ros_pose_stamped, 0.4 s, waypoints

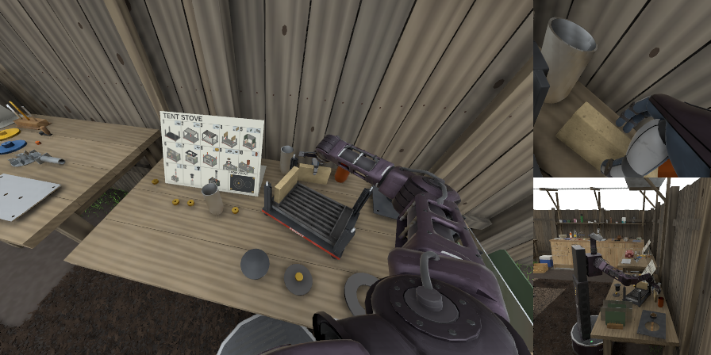R 558 -422 799, 0 0 -100, 83 -57 0, 44, tips 12 11 104, 20 68 106, 5 68 105, -8 34 56, -18 33 49. Base. Head -22 46. Camera 126 -33 1307, 65 -26 -72, -37 -93 0
pose: {position: {x: 0.5577, y: -0.4224, z: 0.7991}, orientation: {x: -0.885, y: -0.466, z: -0.002, w: 0.001}}
gripper: {position: 0.0442}
thumb: {thumb_x: 0.0121, thumb_y: 0.0109, thumb_z: 0.1045}
index: {index_x: 0.0202, index_y: 0.0676, index_z: 0.1056}
middle: {middle_x: 0.0053, middle_y: 0.0678, middle_z: 0.1055}
ring: {ring_x: -0.0083, ring_y: 0.0336, ring_z: 0.0558}
little: {little_x: -0.0182, little_y: 0.0331, little_z: 0.0494}
base: {forward: 0.0000, left: 0.0000, turn_left: 0.000}
head: {pan: -0.381, tilt: 0.801}

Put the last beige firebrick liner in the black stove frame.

pose: {position: {x: 0.5574, y: -0.4225, z: 0.7909}, orientation: {x: -0.885, y: -0.466, z: -0.002, w: 0.001}}
gripper: {position: 0.0444}
thumb: {thumb_x: 0.0122, thumb_y: 0.0111, thumb_z: 0.1045}
index: {index_x: 0.0201, index_y: 0.0673, index_z: 0.1056}
middle: {middle_x: 0.0053, middle_y: 0.0673, middle_z: 0.1054}
ring: {ring_x: -0.0084, ring_y: 0.0335, ring_z: 0.0558}
little: {little_x: -0.0180, little_y: 0.0330, little_z: 0.0494}
base: {forward: 0.0000, left: 0.0001, turn_left: 0.000}
head: {pan: -0.373, tilt: 0.801}
